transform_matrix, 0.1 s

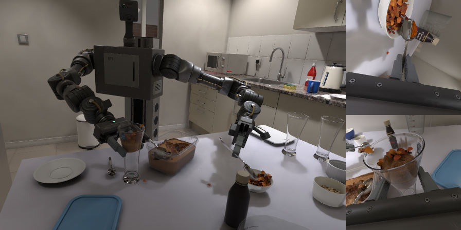R 603 339 112, 28 88 -38, 95 -30 0, 60. L 448 642 95, 89 -11 -44, 45 9 89, 7. Camera 1111 634 404, -91 -30 -29, -33 94 6
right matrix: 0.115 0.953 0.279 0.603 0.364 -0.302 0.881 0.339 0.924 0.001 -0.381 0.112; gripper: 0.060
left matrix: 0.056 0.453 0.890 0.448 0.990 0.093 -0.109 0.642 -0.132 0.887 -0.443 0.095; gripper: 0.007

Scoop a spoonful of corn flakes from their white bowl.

right matrix: 0.115 0.953 0.279 0.604 0.362 -0.302 0.882 0.339 0.925 -0.001 -0.380 0.112; gripper: 0.050
left matrix: 0.049 0.442 0.896 0.445 0.989 0.107 -0.106 0.644 -0.142 0.891 -0.432 0.074; gripper: 0.000
